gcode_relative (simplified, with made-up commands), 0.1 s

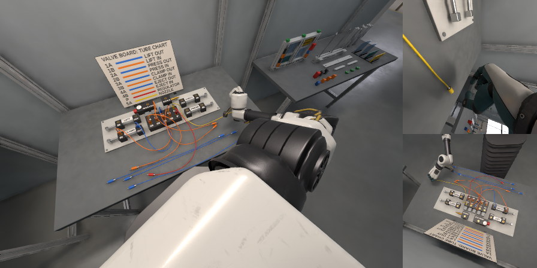R 293 -651 72, -22 -69 -69, 96 -27 -5, 10, tips 18 29 106, 17 65 108, 7 43 75, -10 40 66, -21 39 60. Base. Head -45 60. Camera 38 -53 695, 35 -35 -87, -71 -71 0

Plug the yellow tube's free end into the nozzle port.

G91 G1 X-3.3 Y-5.4 Z-9.7 A2.0 B-1.1 C0.4 S10.0
